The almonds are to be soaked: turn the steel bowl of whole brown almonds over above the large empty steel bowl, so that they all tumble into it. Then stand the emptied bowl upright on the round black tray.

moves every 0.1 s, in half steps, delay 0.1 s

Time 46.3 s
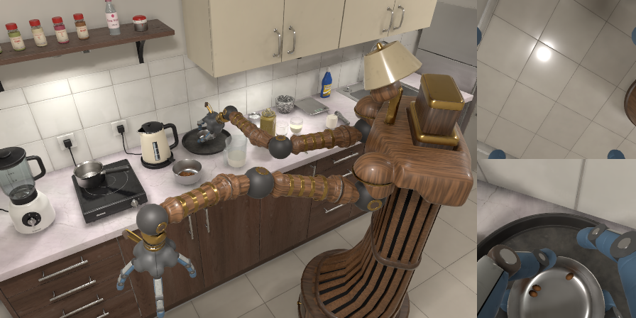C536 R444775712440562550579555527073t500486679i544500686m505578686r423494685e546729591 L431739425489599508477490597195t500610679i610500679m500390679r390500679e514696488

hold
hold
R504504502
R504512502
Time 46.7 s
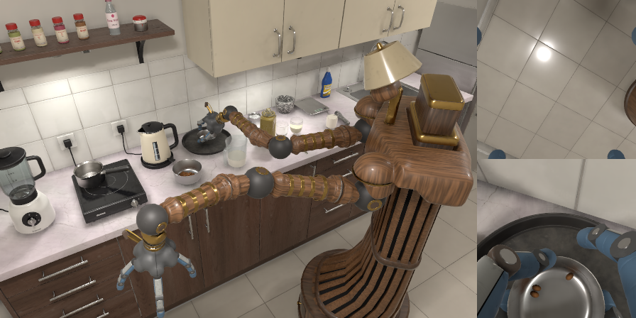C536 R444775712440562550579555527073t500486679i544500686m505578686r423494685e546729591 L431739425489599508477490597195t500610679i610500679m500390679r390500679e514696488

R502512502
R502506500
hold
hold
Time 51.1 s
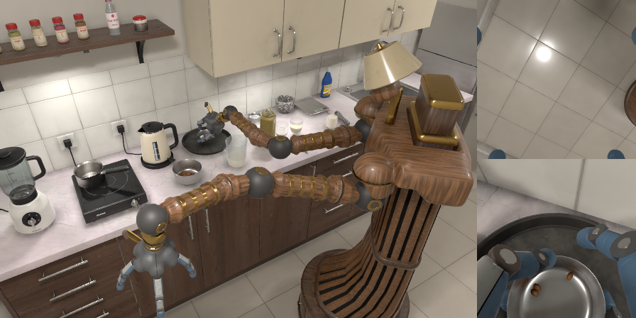C536 R444775712440562550579555527072t500486679i544500686m505578686r423494685e546729591 L431739425489599508477490597195t500610679i610500679m500390679r390500679e514696488

hold
hold
hold
hold
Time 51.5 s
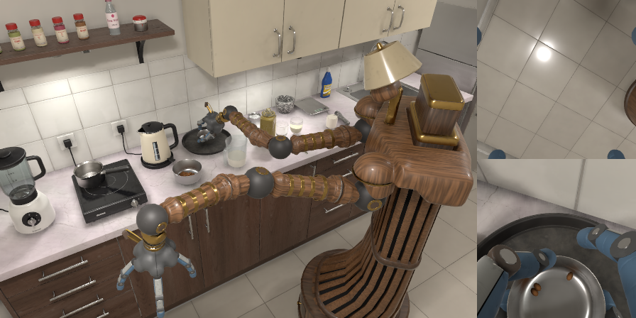C536 R444775712440562550579555527072t500486679i544500686m505578686r423494685e546729591 L431739425489599508477490597195t500610679i610500679m500390679r390500679e514696488

hold
hold
hold
hold
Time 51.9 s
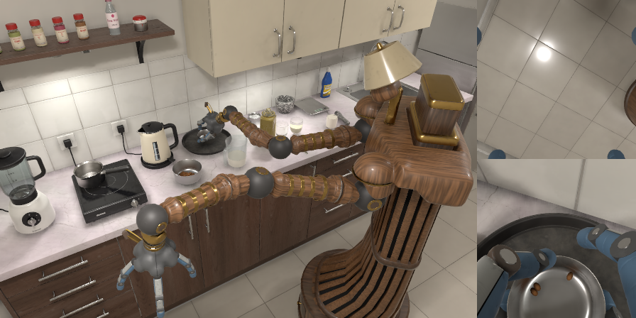C536 R444775712440562550579555527072t500486679i544500686m505578686r423494685e546729591 L431739425489599508477490597195t500610679i610500679m500390679r390500679e514696488

hold
hold
hold
hold
hold
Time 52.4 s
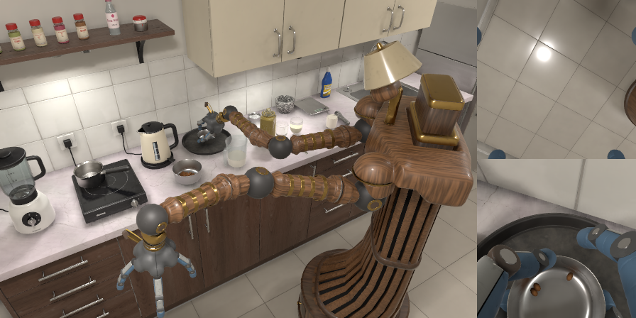C536 R444775712440562550579555527072t500486679i544500686m505578686r423494685e546729591 L431739425489599508477490597195t500610679i610500679m500390679r390500679e514696488

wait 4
R504506502
R504512502
R502510500
R502504500
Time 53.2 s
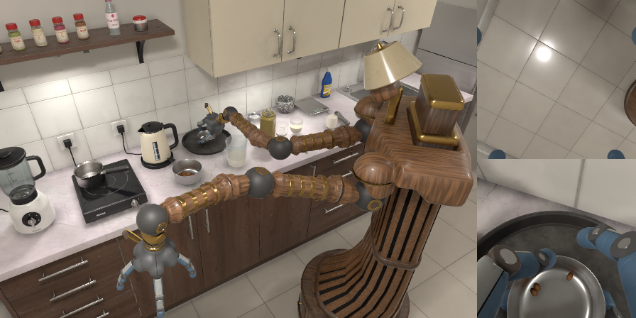C536 R444777712440562550579555527072t500486679i544500686m505578686r423494685e546730591 L431739425489599507477490597195t500610679i610500679m500390679r390500679e514696488

hold
hold
hold
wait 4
Rt500491500i502500499m500512500r488500500
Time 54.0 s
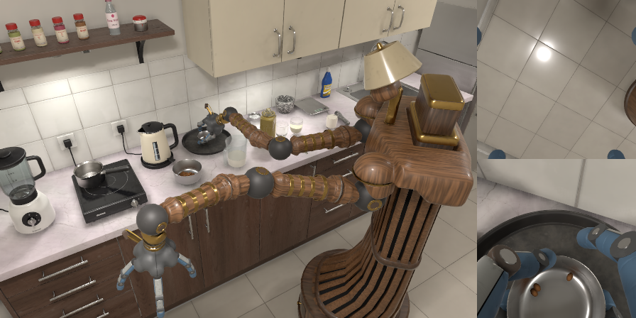C536 R444777712440562550579555527072t500486679i544500686m505578686r423494685e546731591 L431739425489599508477490597195t500610679i610500679m500390679r390500679e514696488

Rt500489499i508500499m500517498r483500498
Rt500488500i520500502m500520496r480500496
Rt500470508i520500502m499515496r484501496
Rt500470507i520500501m497507496r492504496
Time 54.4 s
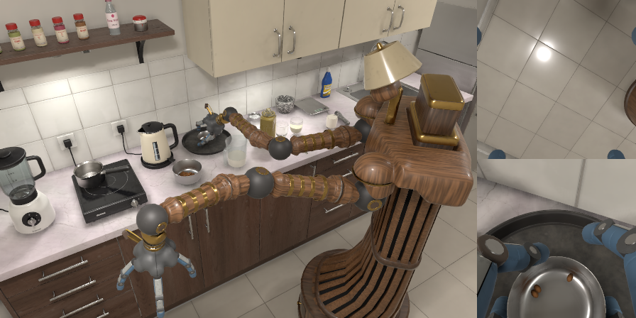C536 R444777712440562550579555527116t500461684i563500687m505597683r402495682e546731591 L431739425489599508477490597195t500610679i610500679m500390679r390500679e514696488

Rt500470505i520500499m496506496r497504497
Rt500469502i520500499m493507496r496505497
Rt500469500i520500498m492507496r497506497
Rt500469497i520500497m492507495r500505498
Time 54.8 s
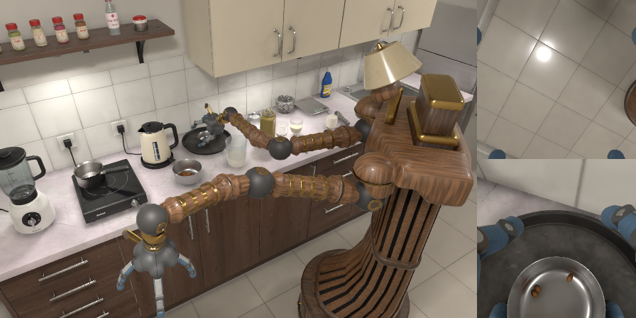C536 R444776713440562550579555527154t500426687i583500686m501600680r400499679e546730591 L431739425489599508477490597195t500610679i610500679m500390679r390500679e514696488

Rt500469494i519500496m493504496r503504499
R504504500500500502500t500475494i518500495m496500498r505501501
Rt500483496i515500495m499496502r506497503
Rt500489496m502493504r506493503
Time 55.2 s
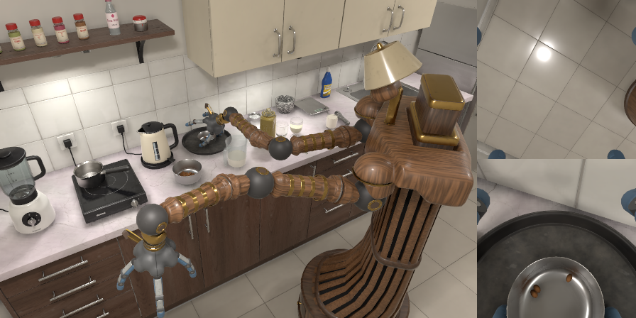C536 R444776713440562550579555527187t500393680i605500681m498600677r404502679e546731591 L431739425489599508477490597195t500610679i610500679m500390679r390500679e514696488

R502500500t500503499i499500498m502504502r492498500
R506488498t500500499i501500499m502513500r484501498
R513472493i502500499m501517498
R523452486m500511498e505472482
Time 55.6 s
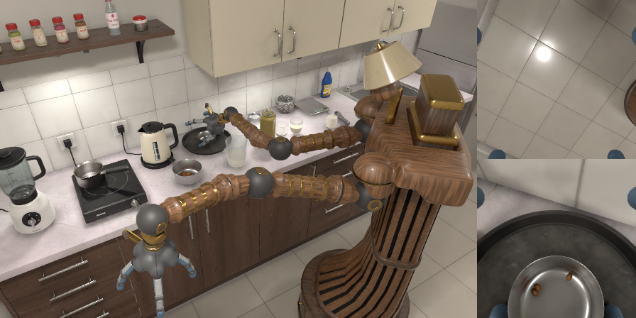C536 R446773711439562550579556527195t500391679i609500679m501611678r392500679e546729589 L431739425489599507477490597195t500610679i610500679m500390679r390500679e514696488

R534434478m500501500e510458473
R542422471t500499500
R547420465
R547422465m499498500
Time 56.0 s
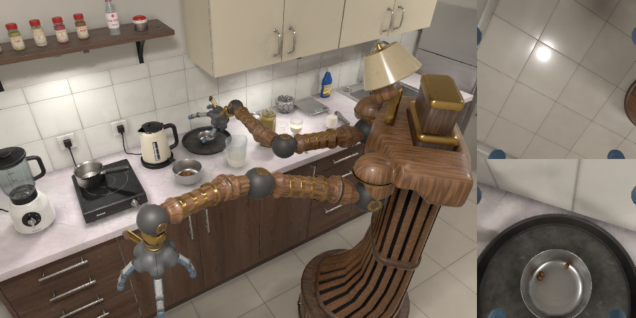C536 R454756704439561550578556527195t500390679i609500679m501611679r391500679e550720580 L431739425489599508477490597195t500610679i610500679m500390679r390500679e514696488

R546434469
R536450476e516470473
R525468486
R515484493
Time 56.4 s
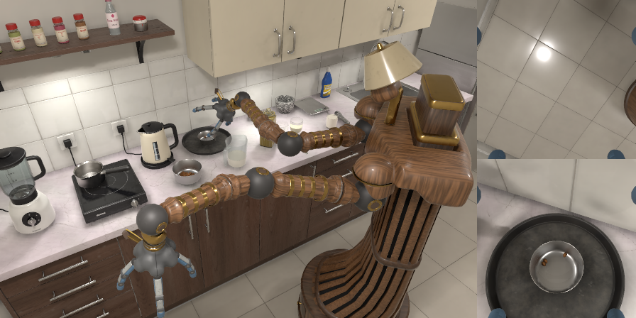C536 R461747699439562550578556527195t500390679i609500679m500609679r391500679e554712573 L431739425488599508477490597195t500610679i610500679m500390679r390500679e514695488

hold
R502498502
hold
hold
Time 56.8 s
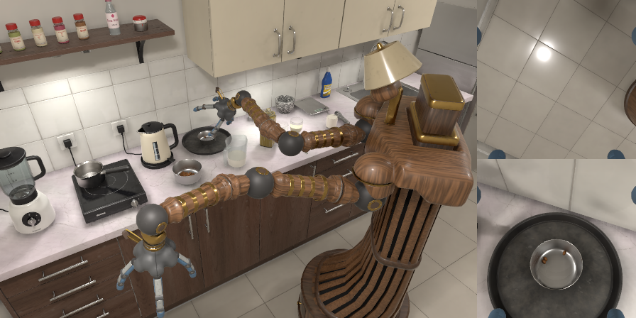C536 R461747699439562550579556527195t500390679i609500679m500609679r391500679e554712573 L431739425489599507477490597195t500610679i610500679m500390679r390500679e514696488

hold
hold
hold
hold
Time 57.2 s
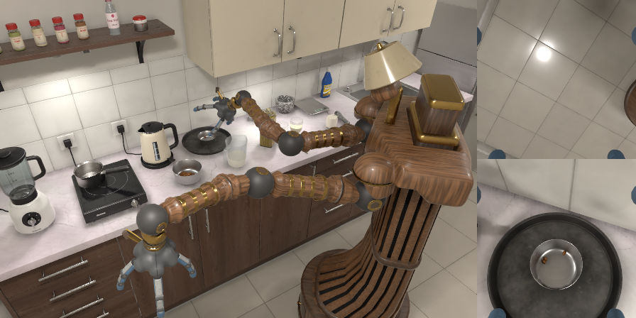C536 R461746699439562550579556527195t500390679i609500679m500609679r391500679e554712573 L431739425489599508477490597195t500610679i610500679m500390679r390500679e514696488

hold
hold
hold
hold
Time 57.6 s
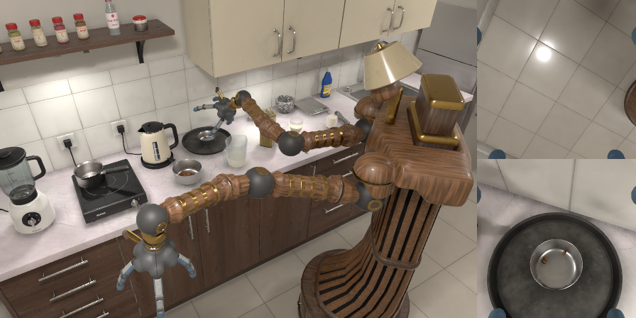C536 R461746699439562550579556527195t500390679i609500679m500609679r391500679e554712573 L431739425489599508477490597195t500610679i610500679m500390679r390500679e514696488

done
